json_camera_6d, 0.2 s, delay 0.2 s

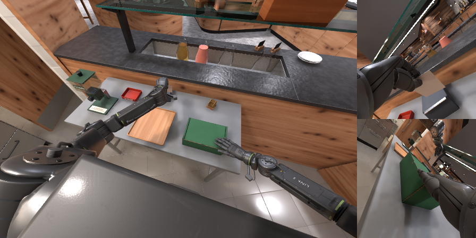R 261 189 668, -21 29 93, -69 -72 7, 25, tips 47 87 62, 22 121 81, 4 129 84, -15 122 82, -33 103 71. L -76 -202 735, 2 -1 100, -3 100 2, 0, tips 13 -34 103, 19 -43 105, 5 -45 104, -8 -35 48, -18 -34 43. Base. Head 17 56. Camera 1502, 0 -56 -83
{"right": {"position": [0.261, 0.189, 0.668], "rotation": [-0.689, 0.632, -0.355, -0.693, -0.718, 0.068], "gripper": 0.025, "thumb": [0.047, 0.087, 0.062], "index": [0.022, 0.121, 0.081], "middle": [0.004, 0.129, 0.084], "ring": [-0.015, 0.122, 0.082], "little": [-0.033, 0.103, 0.071]}, "left": {"position": [-0.076, -0.202, 0.735], "rotation": [0.999, 0.027, -0.018, -0.027, 1.000, 0.015], "gripper": 0.000, "thumb": [0.013, -0.034, 0.103], "index": [0.019, -0.043, 0.105], "middle": [0.005, -0.045, 0.104], "ring": [-0.008, -0.035, 0.048], "little": [-0.018, -0.034, 0.043]}, "base": [0.000, 0.000, 0.000], "head": [0.305, 0.974]}

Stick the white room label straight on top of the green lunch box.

{"right": {"position": [0.262, 0.190, 0.669], "rotation": [-0.689, 0.632, -0.354, -0.694, -0.716, 0.073], "gripper": 0.023, "thumb": [0.047, 0.087, 0.062], "index": [0.023, 0.120, 0.082], "middle": [0.004, 0.128, 0.085], "ring": [-0.015, 0.122, 0.082], "little": [-0.033, 0.103, 0.072]}, "left": {"position": [0.005, -0.131, 0.684], "rotation": [0.993, 0.098, -0.063, -0.097, 0.995, 0.017], "gripper": 0.000, "thumb": [0.014, -0.041, 0.100], "index": [0.018, -0.039, 0.103], "middle": [0.005, -0.042, 0.102], "ring": [-0.008, -0.035, 0.047], "little": [-0.018, -0.034, 0.043]}, "base": [0.000, 0.000, 0.000], "head": [0.304, 0.974]}
